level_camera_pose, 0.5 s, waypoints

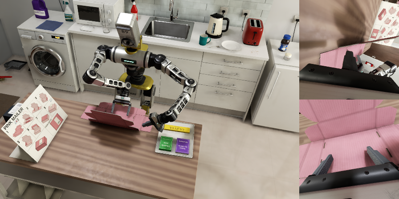R -176 1347 1401, -18 56 -81, -98 0 21, 106. L 3 1292 1231, -81 57 13, -55 -82 16, 0. Base. Camera 1373, 2 65 76, 100 -3 0
R456837600482556419402500521106 L501823558419557513445418516000 B500500500

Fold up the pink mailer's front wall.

R444836594489587453403500522095 L495824582461592496414465536001
